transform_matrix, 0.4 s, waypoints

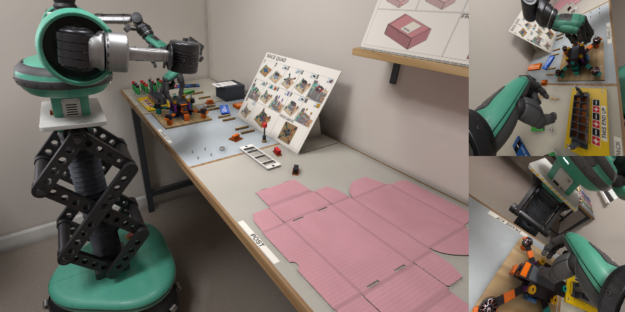R 362 74 104, 0 1 -100, -100 1 0, 22, tips 14 28 125, 23 65 125, 6 65 126, -10 40 66, -22 39 60. L 384 354 185, 0 0 -100, -64 77 -1, 21, tips 15 -22 125, 16 -72 125, 6 -44 75, -10 -40 66, -21 -39 60. Base. Camera 2 -1163 494, 40 79 -47, 89 -46 -1
right matrix: -0.006 -1.000 -0.002 0.362 -1.000 0.006 0.006 0.074 -0.006 0.002 -1.000 0.104; gripper: 0.022; thumb: 0.014 0.028 0.125; index: 0.023 0.065 0.125; middle: 0.006 0.065 0.126; ring: -0.010 0.040 0.066; little: -0.022 0.039 0.060
left matrix: -0.772 -0.635 0.005 0.384 -0.635 0.772 -0.003 0.354 -0.002 -0.005 -1.000 0.185; gripper: 0.021; thumb: 0.015 -0.022 0.125; index: 0.016 -0.072 0.125; middle: 0.006 -0.044 0.075; ring: -0.010 -0.040 0.066; little: -0.021 -0.039 0.060
base: 0.000 0.000 0.000

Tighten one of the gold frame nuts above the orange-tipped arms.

right matrix: -0.006 -1.000 0.005 0.363 -1.000 0.006 0.007 0.074 -0.007 -0.004 -1.000 0.095; thumb: 0.015 0.028 0.124; ring: -0.010 0.041 0.066; little: -0.021 0.039 0.060
left thumb: 0.016 -0.022 0.125; index: 0.015 -0.071 0.125; middle: 0.005 -0.044 0.075; ring: -0.010 -0.040 0.067
